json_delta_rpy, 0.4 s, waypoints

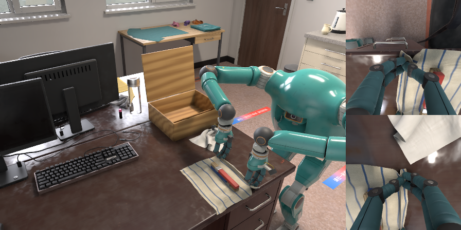R 516 -82 18, 0 0 -100, -100 -2 0, 0, tips 0 -6 145, 12 5 147, -12 4 147. L 529 124 19, 0 -1 -100, 100 -6 0, 0, tips 0 6 145, 12 -4 146, -12 -5 147. Base. Camera 1247 599 810, -48 -72 -51, -83 55 1

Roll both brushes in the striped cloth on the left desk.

{"right": {"position": {"x": -19.8, "y": -0.9, "z": 0.2}, "rotation": {"roll": 0.0, "pitch": 0.1, "yaw": 0.0}, "thumb": {"thumb_x": 0.0, "thumb_y": 16.8, "thumb_z": -8.5}, "index": {"index_x": 0.0, "index_y": -13.3, "index_z": -5.7}, "middle": {"middle_x": 0.0, "middle_y": -13.0, "middle_z": -5.7}}, "left": {"position": {"x": -23.6, "y": -1.3, "z": 0.2}, "rotation": {"roll": 0.1, "pitch": -0.1, "yaw": 1.1}, "thumb": {"thumb_x": 0.0, "thumb_y": -15.9, "thumb_z": -8.1}, "index": {"index_x": 0.0, "index_y": 11.4, "index_z": -6.2}, "middle": {"middle_x": 0.0, "middle_y": 13.1, "middle_z": -6.3}}}
